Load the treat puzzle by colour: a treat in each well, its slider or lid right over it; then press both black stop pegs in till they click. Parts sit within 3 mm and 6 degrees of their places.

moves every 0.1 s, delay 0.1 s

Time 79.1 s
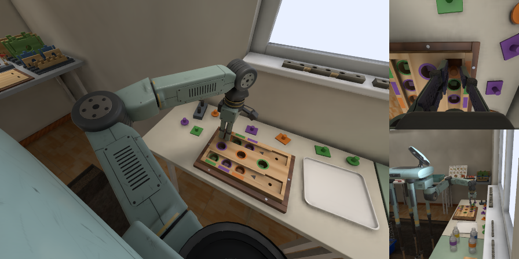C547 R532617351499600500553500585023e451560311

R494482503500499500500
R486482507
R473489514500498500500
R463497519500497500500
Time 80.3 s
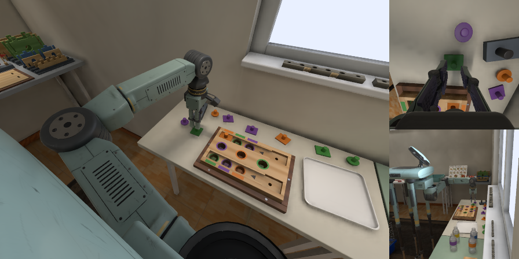C547 R503617367500600500546500589027e440564302

hold
hold
R500509500
R500517500
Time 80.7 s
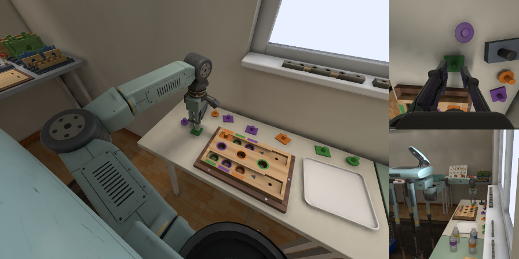C547 R503618367500600500546500589027e440564302

R500514500
R500507500500500500480
R500503500
hold
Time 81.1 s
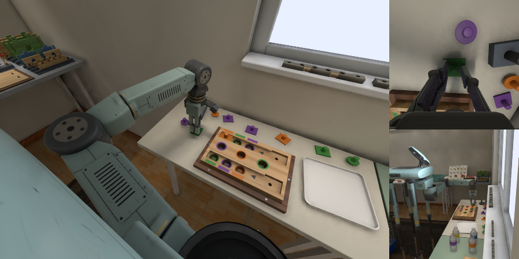C547 R503623367500600500546500589025e440566302

hold
hold
R500500500
hold
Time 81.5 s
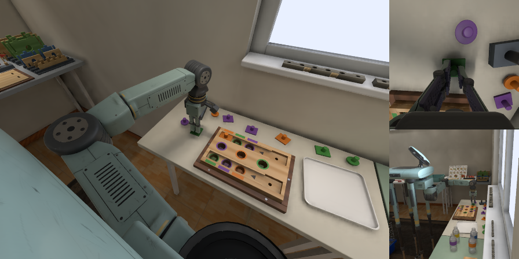C547 R503623367500600500546500589014e440567302

hold
R500494500
R501487500
R505475497
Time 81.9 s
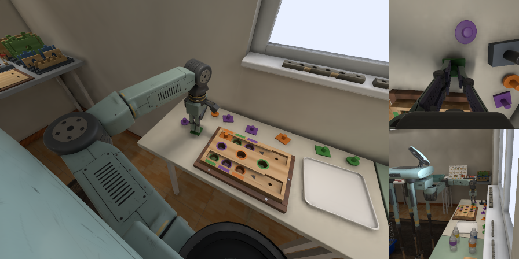C547 R503622367500600500546500589013e440566302

R510466494500499500500
R516469491500495500500
R520480489499491499500
R519490489499487499500
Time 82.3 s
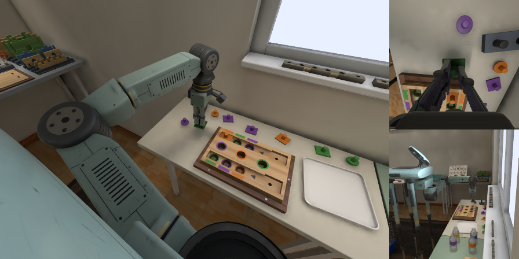C547 R508609364500600501541500591013e442560302

R518495490499484499500
R523498488500482499500
R528500485500482499500
R531500482500482499500
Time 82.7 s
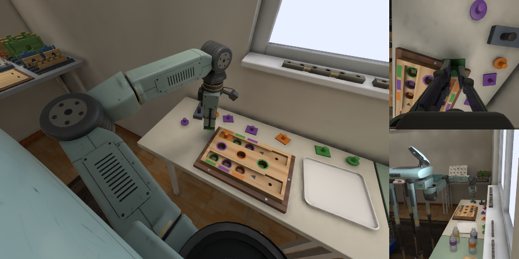C547 R517607358501600500519500598013e445556303

R532500482500481499500
R532500482500481499500
R531500483499482499500
R531500483500482498500
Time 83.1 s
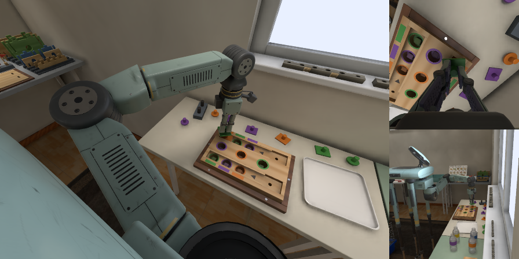C547 R531607350502600501491500600013e449552306

R530500483500482498500e513499511
R530500483500482499500e515506515
R531500483500482499500e517501514
R532500482500482499500e519498513
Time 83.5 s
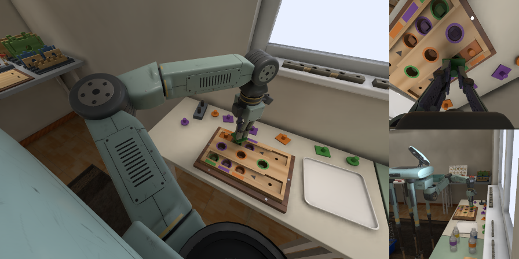C547 R544608342503600501464500593013e456550311

R532500482500482499500e521504516
R531500483500482499500e522503515
R531500483501482499500e524495512
R531500482501482499500e526503515
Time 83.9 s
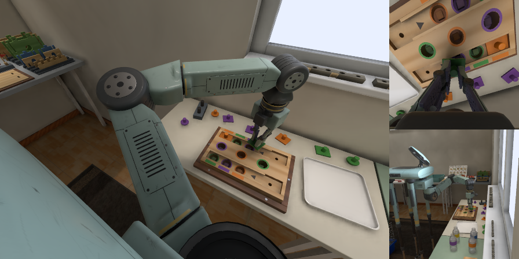C547 R558607334503600503440500580013e465551317

R531500483501482499500e527505515
R530500484500481499500e528497511
R527501485500482499500e526491507
R520506488500488499500e521504509
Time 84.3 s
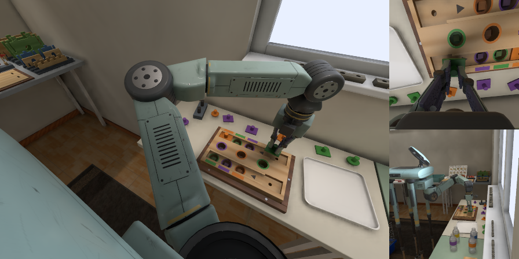C547 R570607327503600505421499561013e477550323

R514511492500493500500e515516511
R506513497500497500500e507516508
R502511499
R500506500
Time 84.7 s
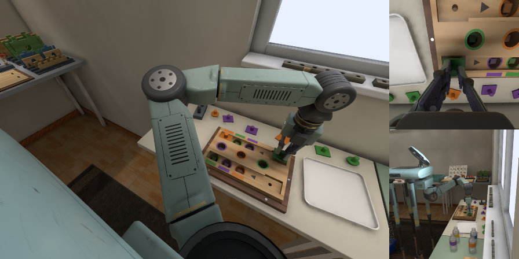C547 R576612324503600505415499553013e484554326

hold
hold
hold
R500502500
R500505500
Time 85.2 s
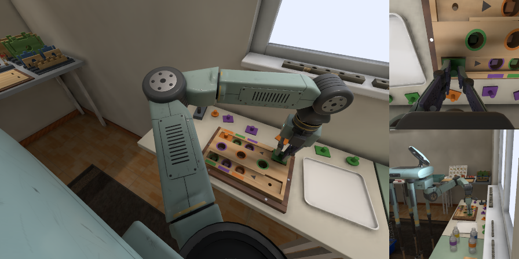C547 R576613324503600505416500554013e484555327

R499504499
R499502498
R500502499497501502500
R501503501494501503500
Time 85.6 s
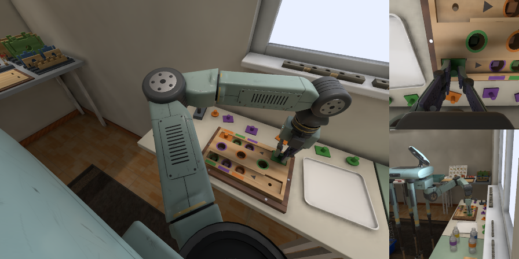C547 R575615324503600505416500554013e483555327

R501505501495500503500
R500505501
R499504501
R499503501
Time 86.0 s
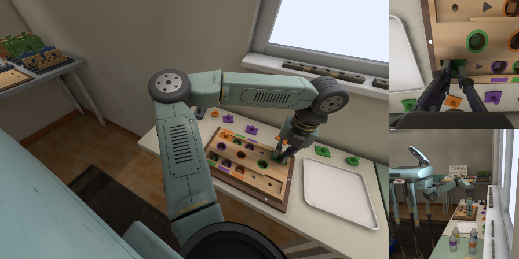C547 R576617324499600499416500554013e486557328

R497502502
R495501503
R496501502
hold
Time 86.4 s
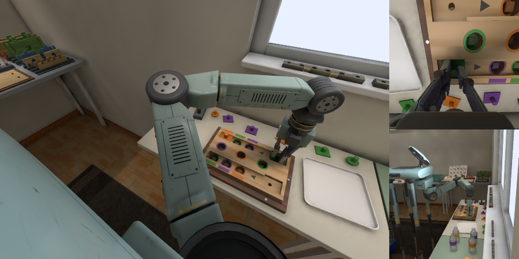C547 R574617325499600499416500554013e484557328

hold
R486501508
R471501517
R462500522
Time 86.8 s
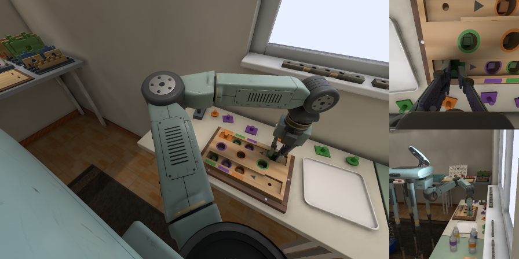C547 R570617327499600500416500554013e482557327

R460500523
R459500524
R461500523
R467499520
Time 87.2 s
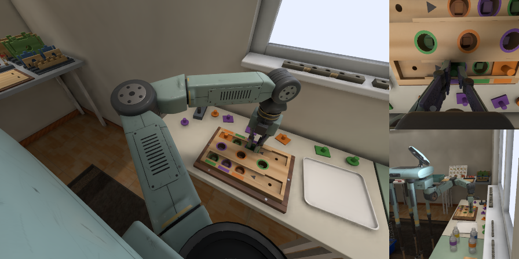C547 R553617338500600499416500554013e467559321

R474499515501500500500
R482500511
R488500507
R494500504
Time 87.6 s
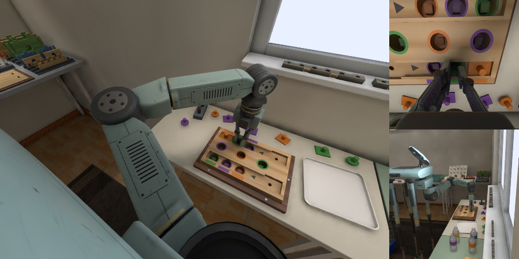C547 R544617344500600500416500554013e458561316

R498500501
hold
hold
R500500500500500500510
hold
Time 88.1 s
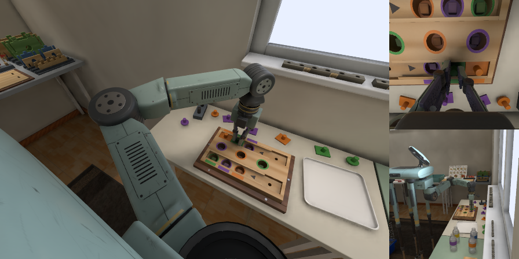C547 R542617344500600500416500554013e457561316

hold
hold
R500500500
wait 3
R500491500500500500504
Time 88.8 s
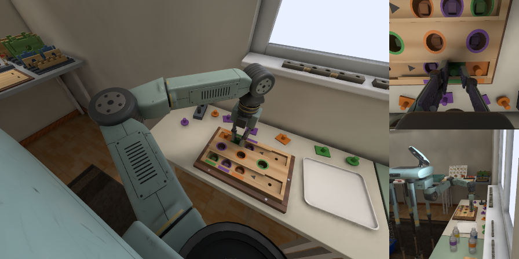C547 R542617344500600500416500554023e457561316

R501483501e503494500
R503481503500503500500e506494502
R506485505499507501500e508497505
R505491505499512501500
